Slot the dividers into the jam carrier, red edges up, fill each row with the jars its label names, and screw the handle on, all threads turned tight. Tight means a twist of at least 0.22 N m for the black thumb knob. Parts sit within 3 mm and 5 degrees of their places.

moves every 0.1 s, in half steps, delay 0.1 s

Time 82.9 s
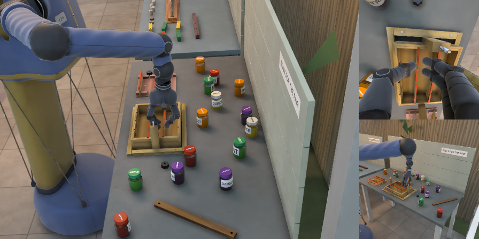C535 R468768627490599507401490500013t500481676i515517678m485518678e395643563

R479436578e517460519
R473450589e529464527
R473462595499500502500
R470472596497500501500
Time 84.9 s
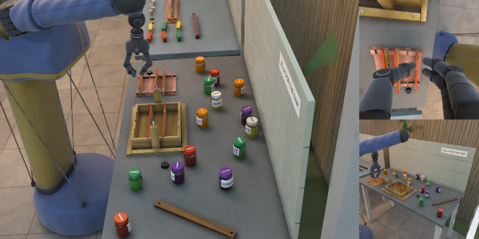C535 R437765724490600500400490500013t500481676i515517678m485518678e450635624

R496538505
R497520501
hold
R499502502
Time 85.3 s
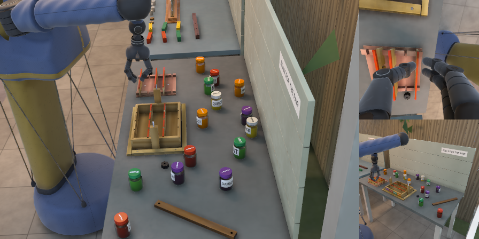C535 R437772725490600500400490500013t500481676i515517678m485518678e454642627

hold
hold
R501512503
R500526504
R500534504
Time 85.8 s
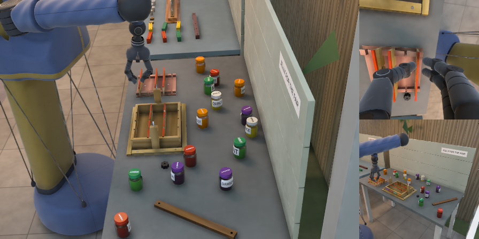C535 R437774725490600500400490500013t500481676i515517678m485518678e454644627

R499534502m500499500
R497528501t500502499i500498499m500497499
R499520502t500499500i500501500m500499500
R498510504t500502499i500498499m500498499
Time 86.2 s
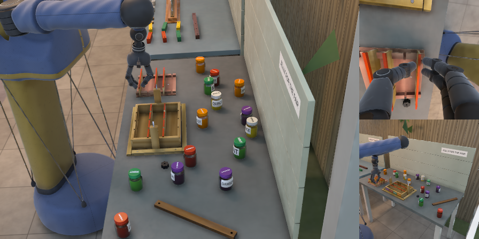C535 R437781725490600500400490500012t500482676i515516677m485516678e456650628

Rt500506498i500496499m500496498
R499500502t500510497i500493498m500493498
Rt500499501i500500501m500499501
Rt500495502i500503501m500503501
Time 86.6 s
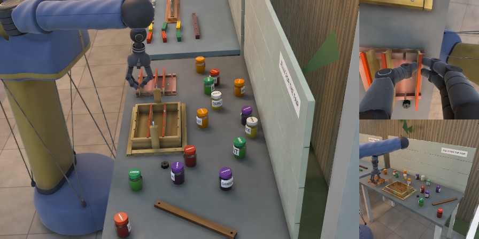C535 R437782725491600500400491500003t500487674i515513676m485513677e456651628

Rt500502499i500498499m500498499
Rt500512496i500491497m500491497
Rt500517493i500487495m500487495
Rt500497501i500502501m500502501
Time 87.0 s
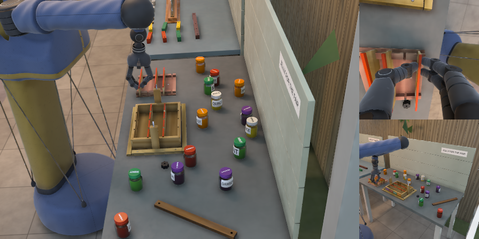C535 R437782725491600500400491500001t500488674i515512676m485512677e456651628

Rt500504499i500497499m500497499
Rt500511495i500491497m500491497
Rt500515493i500489495m500488495
Rt500515493i500488495m500487495
Rm500488495
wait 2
R499482502
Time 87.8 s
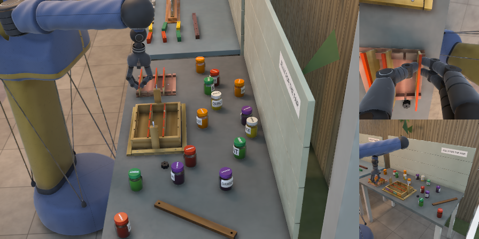C535 R437782725491600500400491500000t500489674i515512676m485511677e456651628

R499464502e493466497
R498446499500508500500e485454489
R499434493500516500500e478450476
R501424474500526500500e463446456
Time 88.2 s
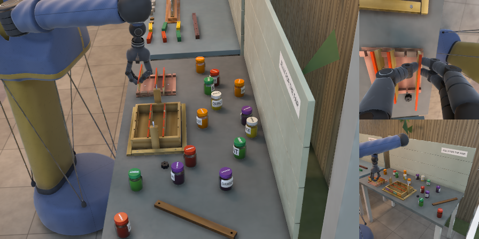C535 R437773725491600500401491504000t500489674i515511676m485511677e454645627

R503420457500534500500e448444431
R503426437499536502500e435452412
R503436424499536502500e426460408
R504446416500536500500e417468404
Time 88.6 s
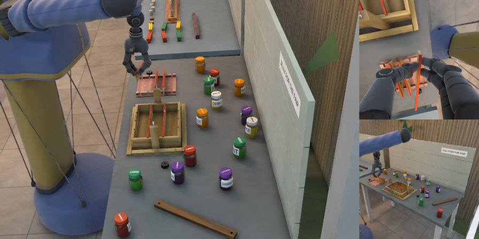C535 R438756714491600503405491529000t500489674i515511676m485511677e444633613

R506454412500536500500e413478404
R505462410499536502500e411484412
R506468408499536502500e408490415
R505472405497538501500e407498416
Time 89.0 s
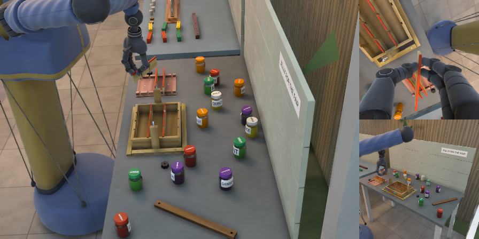C535 R440746694492600506416490554000t500489674i515511676m485511677e425627591

R505476405498538499500e405500424
R505480405498536499500e404504431
R506482403497536501500e405502438
R505488401497536501500e404482450
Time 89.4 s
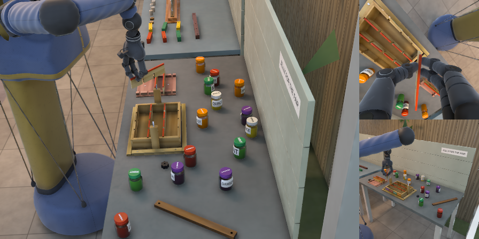C535 R442741672494600508435490575000t500489674i515511676m485511677e404627573

R506494403498536499500e408486457
R506504403498536499500e415512455
R506518403498536499500e423532457
R504538411497536501500e438542462
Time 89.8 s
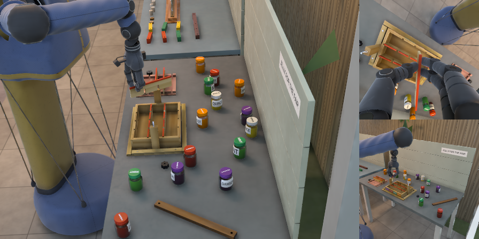C535 R444741649496600509458490590000t500489674i515511676m485511677e383627562

R503556424497536501500e453546469
R502574444498536499500e469550477
R501584465498536499500e484552482
R501578485498530499500e499552488
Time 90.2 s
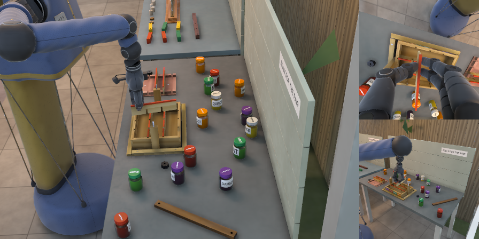C535 R445755634498600510485490598000t500489674i515511676m485511677e372637554

R499562497498522499500e502550490
R496540503499514497500
R498520504499508497500
R498506504
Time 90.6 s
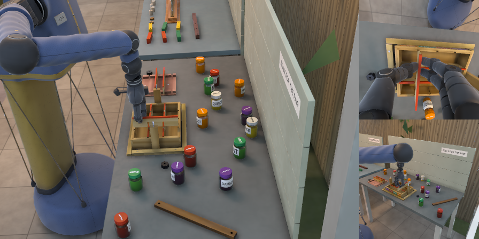C535 R445767632500600509500491600000t500489674i515511676m485511677e373647552

hold
hold
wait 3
R499498502499500502500
R498498499500498504500
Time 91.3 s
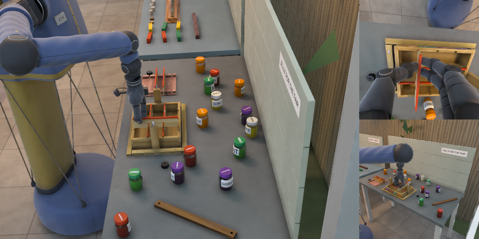C535 R445767632500600509501491600000t500489674i515511676m485511677e373647552

R498500499503498504500
R498506499
R498508504
R500506509
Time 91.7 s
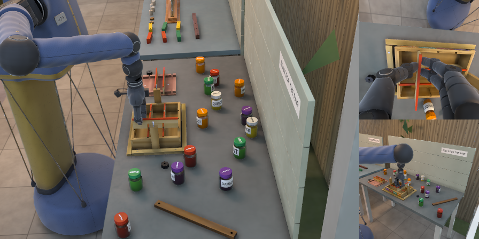C535 R445768632498599510500490599000t500489674i515512676m485511677e373648552

R502504510
R501504507
R502504501
R500504496
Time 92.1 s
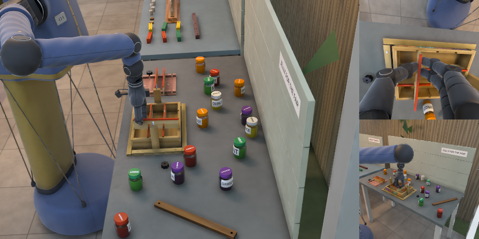C535 R445770633498599510500490599000t500489674i515512676m485511677e375648553

R499502493
R498500490
R498502495
R498504504
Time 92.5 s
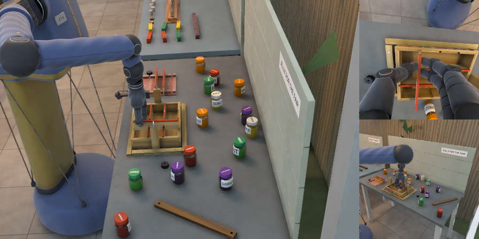C535 R445770631498599510500490599000t500488675i515511676m485511677e373649552

R498506510
R498506510
R499508506
R498508504
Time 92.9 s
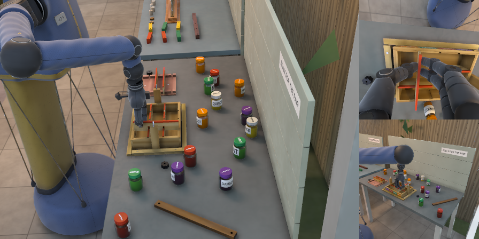C535 R445772632498599510500490599000t500488675i515511676m485511677e374650552

R498506504
hold
hold
hold
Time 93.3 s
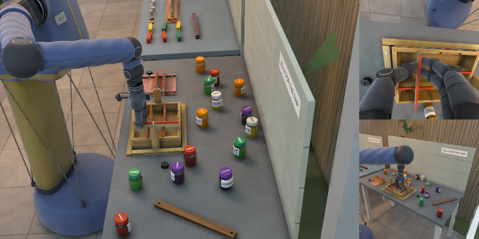C535 R445773632498599510500490599000t500488675i515511676m485511677e375650552

R499502502
R496504503499500497500
R496508503
R496508503500500496500
R498508504e493500497
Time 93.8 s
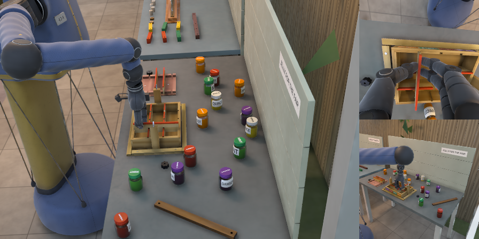C535 R445774632499600510500490600000t500488675i515511676m485511677e374651552

R498506504
hold
R497504501
R497506501
